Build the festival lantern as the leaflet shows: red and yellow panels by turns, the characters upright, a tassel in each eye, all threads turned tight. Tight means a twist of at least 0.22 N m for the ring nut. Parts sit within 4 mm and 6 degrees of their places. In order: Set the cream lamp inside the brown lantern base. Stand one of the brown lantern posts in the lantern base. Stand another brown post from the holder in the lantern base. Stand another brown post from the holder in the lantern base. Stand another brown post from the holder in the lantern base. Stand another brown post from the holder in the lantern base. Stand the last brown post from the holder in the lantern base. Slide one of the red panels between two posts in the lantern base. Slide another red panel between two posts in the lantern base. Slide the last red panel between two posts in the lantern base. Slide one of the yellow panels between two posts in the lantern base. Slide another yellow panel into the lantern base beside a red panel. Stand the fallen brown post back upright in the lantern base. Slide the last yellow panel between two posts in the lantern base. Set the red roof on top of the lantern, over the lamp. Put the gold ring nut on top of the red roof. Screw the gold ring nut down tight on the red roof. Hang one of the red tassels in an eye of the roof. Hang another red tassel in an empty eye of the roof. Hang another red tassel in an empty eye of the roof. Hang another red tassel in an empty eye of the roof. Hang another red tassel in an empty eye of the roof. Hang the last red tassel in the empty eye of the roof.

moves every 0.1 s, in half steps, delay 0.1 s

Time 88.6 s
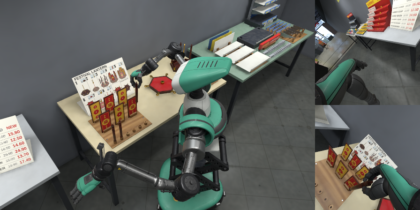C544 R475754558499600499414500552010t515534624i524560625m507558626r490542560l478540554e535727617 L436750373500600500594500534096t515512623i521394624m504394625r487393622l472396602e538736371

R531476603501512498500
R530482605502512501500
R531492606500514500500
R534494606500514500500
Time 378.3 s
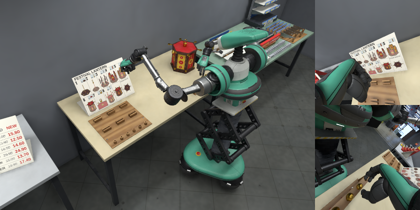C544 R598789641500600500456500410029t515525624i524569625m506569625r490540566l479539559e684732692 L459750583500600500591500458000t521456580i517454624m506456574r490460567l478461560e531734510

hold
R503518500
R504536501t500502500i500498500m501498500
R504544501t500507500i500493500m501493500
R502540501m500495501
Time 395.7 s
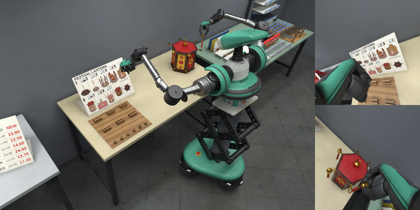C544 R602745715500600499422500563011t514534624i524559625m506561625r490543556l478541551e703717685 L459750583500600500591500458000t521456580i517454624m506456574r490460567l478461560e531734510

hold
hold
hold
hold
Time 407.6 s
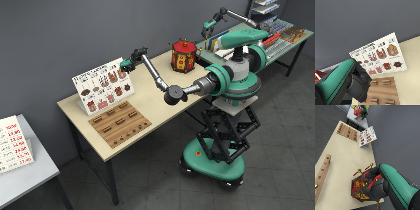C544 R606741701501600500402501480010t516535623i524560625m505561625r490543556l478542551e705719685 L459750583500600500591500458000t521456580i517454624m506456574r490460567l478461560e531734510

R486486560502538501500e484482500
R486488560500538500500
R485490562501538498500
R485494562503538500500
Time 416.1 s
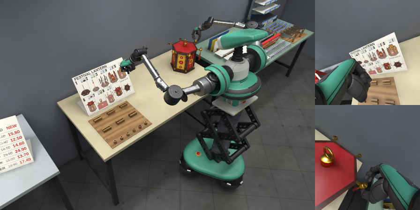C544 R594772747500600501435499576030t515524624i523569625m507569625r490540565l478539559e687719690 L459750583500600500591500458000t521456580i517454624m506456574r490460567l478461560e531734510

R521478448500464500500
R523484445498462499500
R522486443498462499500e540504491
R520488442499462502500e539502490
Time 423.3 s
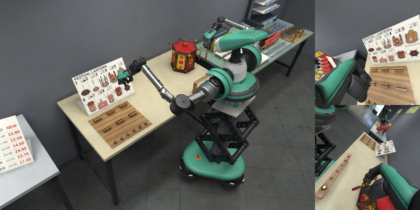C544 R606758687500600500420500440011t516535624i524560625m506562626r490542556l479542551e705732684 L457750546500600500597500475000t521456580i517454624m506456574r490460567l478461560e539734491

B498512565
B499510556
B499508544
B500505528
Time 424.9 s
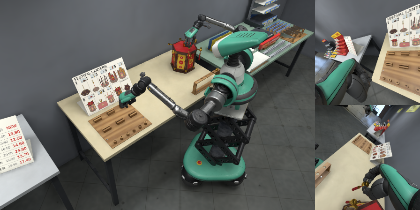C544 R570750680500600500417500444011t516535624i524560625m506562626r490542556l479542551e668729692 L464750502500600500600500496000t521456580i517454624m506456574r490460567l478461560e558734463

R468468554502540501500t500509497i499497499m500493497r500501500
R470470558500538500500
R472474562500538500500t499507498
R475478564502538501500t499508497
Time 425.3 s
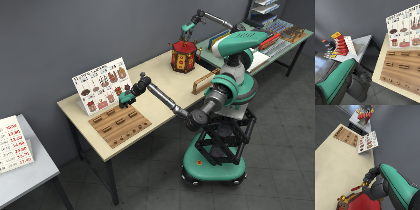C544 R564744690500600500406500467011t516536623i524560625m506562626r490543556l479542551e663726692 L464750502500600500600500496000t521456580i517454624m506456574r490460567l478461560e558734463

R479482565503540500500t500509497e487480497
R482486568503540500500
R484486569502538501500
R486490570500538500500
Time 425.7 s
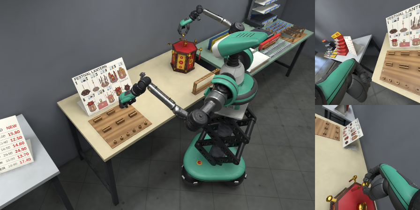C544 R559740706500600500400500498010t516536623i524560625m506562626r490543556l479542551e660723692 L464750502500600500600500496000t521456580i517454624m506456574r490460567l478461560e558734463

R488490570500538500500
R490492571500540500500
R493492571502540501500
R496494570503538500500
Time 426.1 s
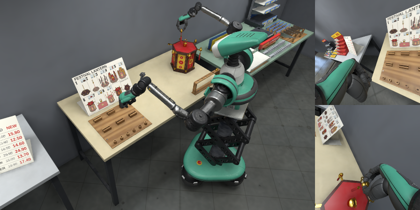C544 R557738721500600499404500527010t516536623i524560625m506562626r490543556l479542551e655721692 L464750502500600500600500496000t521456580i517454624m506456574r490460567l478461560e558734463

R500496571503538500500
R504498572500540500500
R507498572500540500500e481488495
R510500571503538500500e478484495
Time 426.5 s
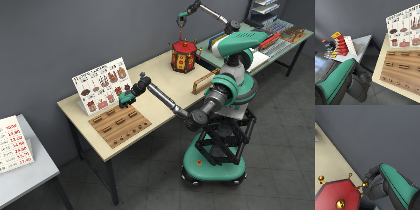C544 R557737736500600499415501553010t516536623i524560625m506562626r490543556l479542551e651719691 L464750502500600500600500496000t521456580i517454624m506456574r490460567l478461560e558734463

R510502571503538500500
R511508570502538501500
R511512567500540500500
R512520566501538498500
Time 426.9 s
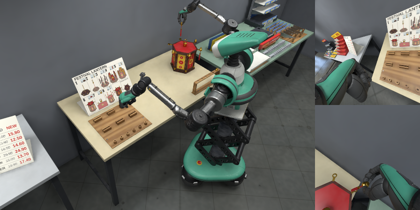C544 R560738751500600500433500575010t516536623i524560625m506562626r490543556l479542551e645717690 L464750502500600500600500496000t521456580i517454624m506456574r490460567l478461560e558734463

R509526553501532498500
R507530539502526501500
R505522522502514501500t501507498i499498499
R501514508t500505499i499499500m500494498
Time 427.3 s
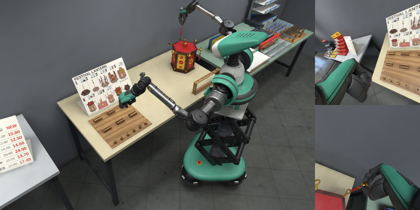C544 R562744761500600500451500587010t516536623i524560625m506562626r490543556l479542551e639717690 L464750502500600500600500496000t521456580i517454624m506456574r490460567l478461560e558734463

R500506500
hold
hold
hold
hold
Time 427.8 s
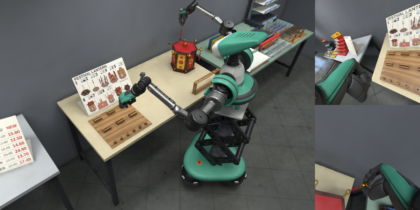C544 R562745762500600500452500587011t516535624i523560625m506562626r490543556l479542551e639718690 L464750502500600500600500496000t521456580i517454624m506456574r490460567l478461560e558734463

R501512493
R498522486
R500520487500502500500
R499510492
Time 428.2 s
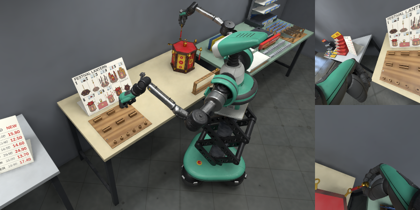C544 R561748760500600500452500587011t516535624i523560625m506562626r490543556l479542551e641719690 L464750502500600500600500496000t521456580i517454624m506456574r490460567l478461560e558734463

hold
hold
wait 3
R503506500
R503514500
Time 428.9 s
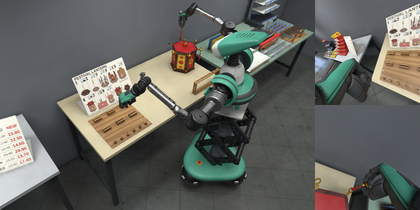C544 R561749759500600500452500588011t516535624i523560625m506562626r490543556l479542551e642720691 L464750502500600500600500496000t521456580i517454624m506456574r490460567l478461560e558734463

R503516500
R500514500
R500510500
Re501492498
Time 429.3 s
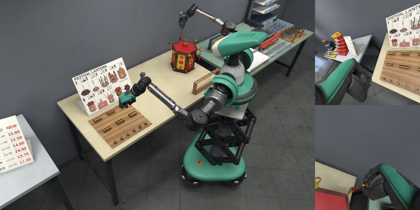C544 R562752759500600500452500588011t516535624i523560625m506562626r490543556l479542551e643721691 L464750502500600500600500496000t521456580i517454624m506456574r490460567l478461560e558734463

hold
hold
hold
R498532499
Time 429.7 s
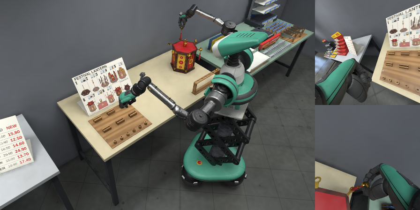C544 R562752759500600500452500588011t516535624i523560625m506562626r490543556l479542551e643720691 L464750502500600500600500496000t521456580i517454624m506456574r490460567l478461560e558734463

R498566496
R500590497
R498592499
R498578499
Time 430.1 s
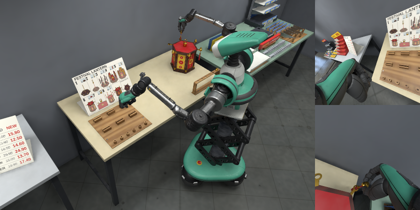C544 R561764759500600501452500588011t516535624i523560625m506562626r490543556l479542551e645724692 L464750502500600500600500496000t521456580i517454624m506456574r490460567l478461560e558734463

R501564498498500499500t500504499i500499500m500497499
R498526499t500501500m500499500
Rt500499500i500501500m500501500
Rt500499500i500502500m500502500
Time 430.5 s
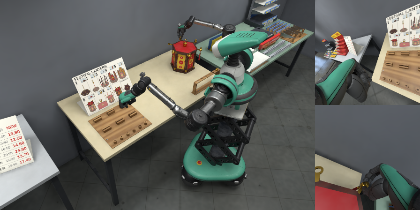C544 R561776759500600500452500588012t516534624i523560625m506561625r490543556l479542551e646728693 L464750502500600500600500496000t521456580i517454624m506456574r490460567l478461560e559734463

Rt500498500i500503500m500503500
Rt499497500i500504500m500503500
Rt499494500i500507500m500505500r500499501l500499501
Rt499493500i500505500r500500503
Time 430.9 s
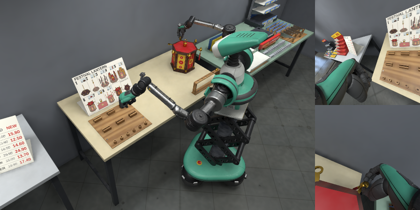C544 R561776759500600500452500588017t516531624i523563625m506564625r490543556l479542551e646728693 L464750502500600500600500496000t521456580i517454624m506456574r490460567l478461560e558734463

R500498500t499496500m500503500r500499504l500498505
Rl500499504
Rr500497504
Rr500498504l501499503
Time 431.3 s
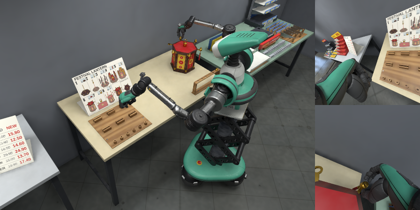C544 R561776759500600500452500588028t515526624i523568625m506568625r490542560l478540555e646728693 L464750502500600500600500496000t521456580i517454624m506456574r490460567l478461560e558734463

hold
Ri501500500r500500502l501499503
R501494498t500499500i501501500m500501500r500500502
R505472494500498500500
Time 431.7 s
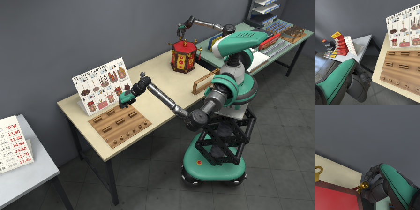C544 R561776759500600500452500588028t515526624i523568625m506568625r490540564l479539558e646728693 L464750502500600500600500496000t521456580i517454624m506456574r490460567l478461560e558734463

R513450487500492500500i500501500l500501501
R529452469500480500500
R544464453500470500500e575502498
R559478442500464500500e588510495
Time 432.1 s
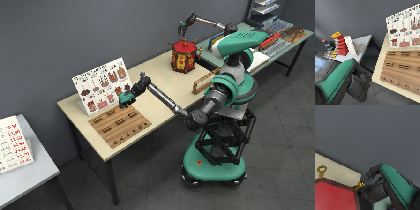C544 R563768756500600500446500584030t515525624i524569625m506569626r490540566l479539560e652727693 L464750502500600500600500496000t521456580i517454624m506456574r490460567l478461560e558734463

R561482436500462500500
R562490434498462499500
R562490434498460499500
R563492433497460500500
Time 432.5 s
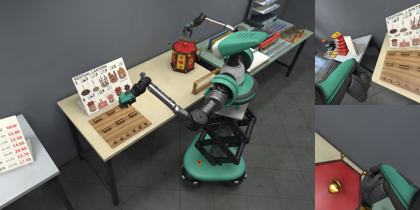C544 R576764743500600501426499567030t515525624i524569625m506569626r490540566l479539560e670731691 L464750502500600500600500496000t521456580i517454624m506456574r490460567l478461560e559734463

R562492431497460500500
R562494431498460499500
R562496431498460499500
R562498431498460499500e549540470
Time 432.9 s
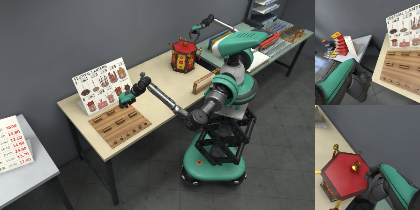C544 R589763729500600501410499544030t515525624i524569625m506569626r490540566l479539560e685739686 L464750502500600500600500496000t521456580i517454624m506456574r490460567l478461560e558734463

R559498432498460499500e544540471
R557502431497460500500e540542468
R560508430497460500500
R559514432498460499500
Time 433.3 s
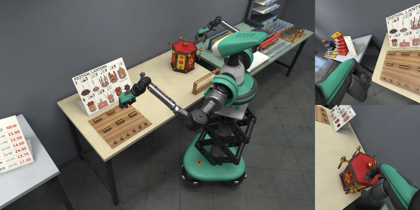C544 R601763714500600501401500517030t515525624i524569625m506569626r490540566l479539560e695748679 L464750502500600500600500496000t521456580i517454624m506456574r490460567l478461560e558734463

R559518432498460499500
R558524433498460499500e533540458
R556528435498462499500e529540457
R555532436498462499500e529538454
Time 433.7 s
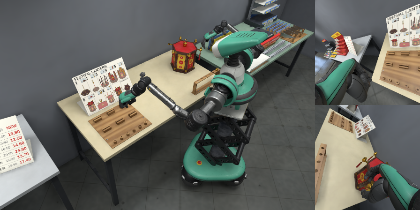C544 R613767700500600501401500488030t515525624i524569625m506569626r490540566l479539560e703756671 L464750502500600500600500496000t521456580i517454624m506456574r490460567l478461560e558734463

R555536436498460499500e528534451
R554540438498460499500e524534450
R554542438498460499500
R551548441497460500500
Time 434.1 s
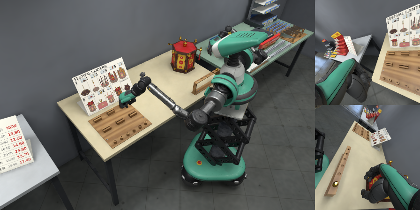C544 R624774687500600501408500461030t515525624i524569625m506569626r490540566l479539560e708764660 L464750502500600500600500496000t521456580i517454624m506456574r490460567l478461560e558734463

R546552447497462500500e532496446
R535554459498468499500e537468456
R525550471498476499500e532466466
R514534486500488500500
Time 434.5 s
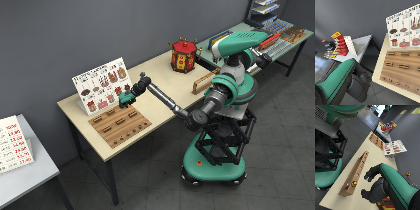C544 R634785676500600500421500438030t515525624i524569625m506569626r490540566l479539560e715764649 L464750502500600500600500496000t521456580i517454624m506456574r490460567l478461560e558734463

R504520495500496500500
hold
hold
hold
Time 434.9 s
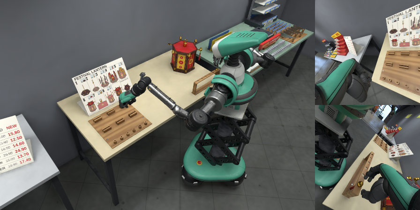C544 R635790674500600500425500434030t515525624i524569625m506569626r490540566l479539560e717761646 L464750502500600500600500496000t521456580i517454624m506456574r490460567l478461560e558734463

R498516493
R496532486t500502500i500497500m500497500e507494488
R497542488t500508500i500491500m500491500e510486487
R498540496t500504500i500496500m500497500e508478496
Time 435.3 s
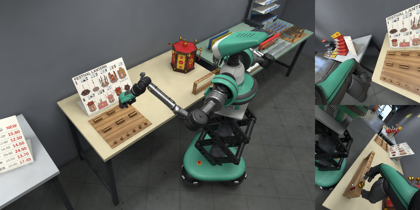C544 R635793673500600500425500434029t515525624i524569625m506569626r490540566l479539560e718761645 L464750502500600500600500496000t521456580i517454624m506456574r490460567l478461560e558734463

R500524500t500506499i499497499m500497499r500500499l500500499
Rt500501500i500497500m500497500r500500501l500499500
Rt500503500i500495500m500495500r500500501l500499500
Rm500495500
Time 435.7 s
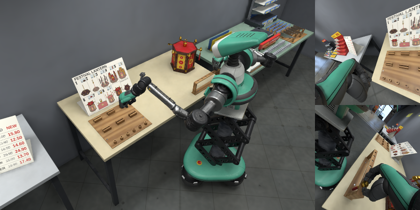C544 R635799672500600500425500434016t515532624i524563625m506563625r490540565l479539559e719758644 L464750502500600500600500496000t521456580i517454624m506456574r490460567l478461560e558734463

R500500500t500503501i500501500m500501500l500501500
Rt500501500i500498500m500498499
R502494501t500505498i499496499m500496498r500501498l500501499
R502466501t501509497i499493498m500493498r500500497l501500497
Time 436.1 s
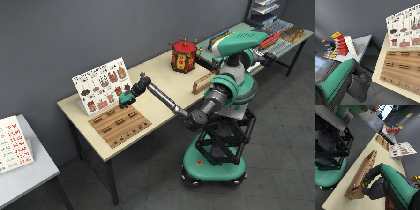C544 R635799672500600500425500434014t515533625i524561626m506562626r490540566l478539560e719758644 L464750502500600500600500496000t521456580i517454624m506456574r490460567l478461560e558734463

R500434500t501510496m500493497r500500497l501500497
R500406500t501510497i499493498m500493497r500500497e494496521
R501392498r500500497l501500498e484498533
R503388500r500500497l500500498e483492540
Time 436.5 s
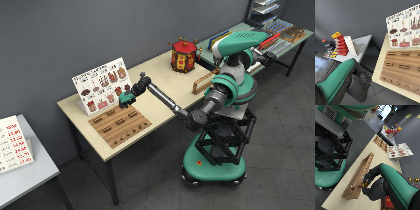C544 R635786672500600501425500434011t515533624i524559625m506560625r490540563l479539557e718757647 L464750502500600500600500496000t521456580i517454624m506456574r490460567l478461560e558734463

R499390502498502499500i499495499r500500497l500500498e478484551
R480398512500510497500t501511497r500500497l500500498e475476561
R458412521500522497500e468468566
R437432532498532499500i499495498r499501498l500501498e462462567
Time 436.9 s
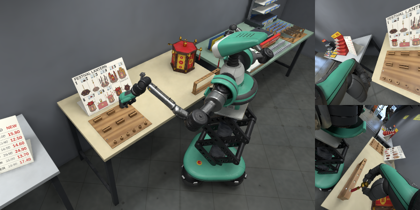C544 R634766672499600501424500435011t515533624i524558626m506560625r491540560l479540554e714755657 L464750502500600500600500496000t521456580i517454624m506456574r490460567l478461560e558734463

R421448539500538500500e461460563
R411462542500538500500e453462563
R408466542500538500500r500501499l500501499e449462559
R407470544500540500500e444464555
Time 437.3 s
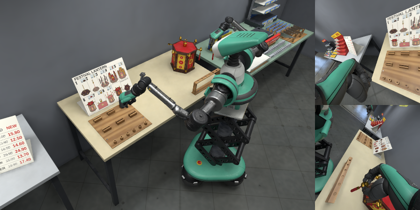C544 R618751680500600500410500457010t515534624i524558625m507560625r490541557l479541552e705746671 L464750502500600500600500496000t521456580i517454624m506456574r490460567l478461560e559734463

R407472547502540501500e440466550
R407474547502540501500r500501499
R407478547502540501500
R406478548502540501500
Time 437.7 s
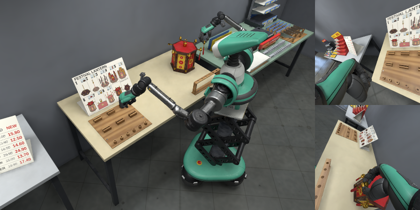C544 R598745690501600500401501484010t515534624i524558625m507560625r490542556l478541551e692739682 L464750502500600500600500496000t521456580i517454624m506456574r490460567l478461560e558734463

R406482548502540501500
R405486550502540501500
R406488551503540500500
R408490555503540500500
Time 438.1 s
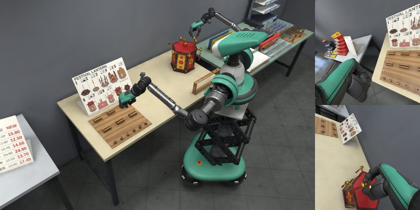C544 R581741699500600499400500509010t515534624i524558625m507560625r490542556l478541551e676733690 L464750502500600500600500496000t521456580i517454624m506456574r490460567l478461560e558734463

R409490558502540501500e416474513 Le499500502
R411492562502540501500e417472506
R415492566503540500500
R417496570503540500500
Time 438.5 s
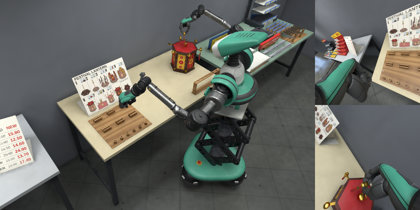C544 R562739710500600499407501537010t515534624i524558625m507560625r490542556l478541551e657728693 L464750502500600500600500496000t521456580i517454624m506456574r490460567l478461560e558734463

R421498575504540501500
R424506577504540501500
R429514574503538500500
R443526559502532501500e425488476
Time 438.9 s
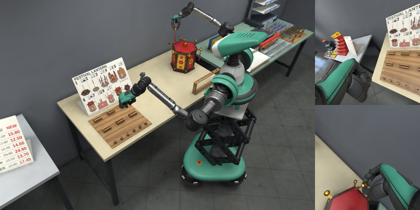C544 R543738727500600499424501565010t515534624i524558625m507560625r490542556l478541551e637723691 L464750502500600500600500496000t521456580i517454624m506456574r490460567l478461560e558734463

R461532543503524502500
R483526525504514501500
R497518510
R502508504
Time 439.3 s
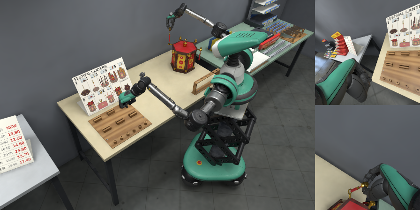C544 R534744736500600499436500577010t515534624i524558625m507560625r490542556l478541551e625722687 L464750502500600500600500496000t521456580i517454624m506456574r490460567l478461560e558734463

hold
hold
hold
hold
R500512503
